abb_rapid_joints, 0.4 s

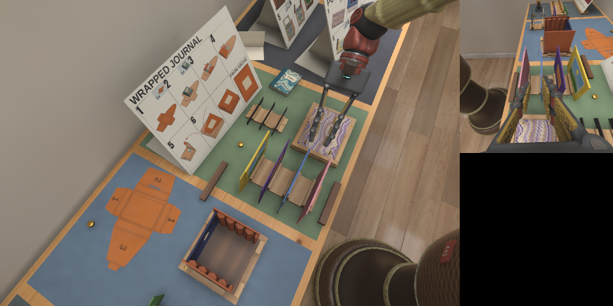R joints 23 41 32 72 40 74 31, 584 -50 167, -16 74 -65, 98 19 -3, 24. Torso joints 335. Base. Camera 551 351 747, 29 -34 -89, -79 -61 -3
MoveAbsJ [23.2,40.7,31.7,72.0,39.8,74.0,31.4], vmax, fine, tool0;
g_MoveTo 24.0;
Set_torso [334.9];
Set_base [0.0,0.0,0.0];

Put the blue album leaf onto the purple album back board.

MoveAbsJ [23.9,40.0,33.3,73.4,44.0,71.3,29.6], vmax, fine, tool0;
Set_base [0.0,-0.1,0.0];
